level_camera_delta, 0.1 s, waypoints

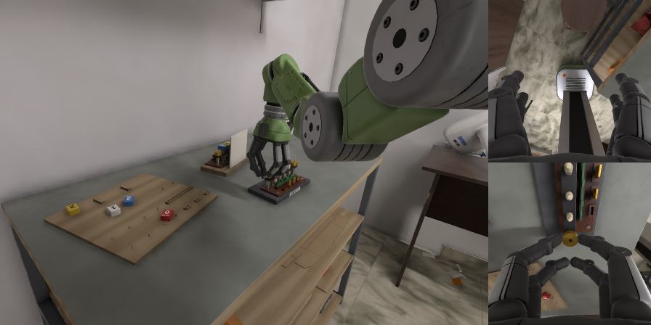R 73 281 633, -8 99 -9, 76 0 -65, 22, tips 19 -18 146, 18 19 147, -18 8 142, -18 -8 142. L -255 166 65, 0 100 0, 16 0 99, 126, tips 18 74 147, 18 -74 147, -18 -74 147, -18 74 147. Base. Camera 357, 2 37 93, 100 -6 0

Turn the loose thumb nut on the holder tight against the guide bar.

R512500497500416500498t500500500i500499500m500504501r500496501 L500500500500500500500 B500500500
